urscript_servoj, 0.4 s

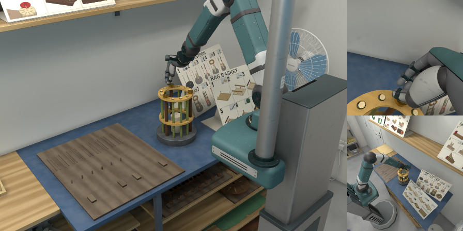R joints 8 27 113 -2 24, 641 -51 1107, 16 23 -96, 89 -45 4, 8, tips 18 36 124, 21 59 125, 4 60 125. Torso joints 778. Base. Camera -540 906 1764, 67 -56 -48, -65 -76 -2
servoj([0.1350, 0.4727, 1.9723, -0.0367, 0.4256])
rq_move(234)
set_thumb([0.018, 0.036, 0.124])
set_index([0.021, 0.059, 0.125])
set_middle([0.004, 0.060, 0.125])
set_torso([0.778])
set_base([0.000, 0.000, 0.0000])

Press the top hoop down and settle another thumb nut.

servoj([0.1316, 0.4410, 1.9972, -0.0295, 0.4273])
rq_move(175)
set_thumb([0.016, 0.023, 0.124])
set_index([0.021, 0.071, 0.125])
set_middle([0.004, 0.070, 0.125])
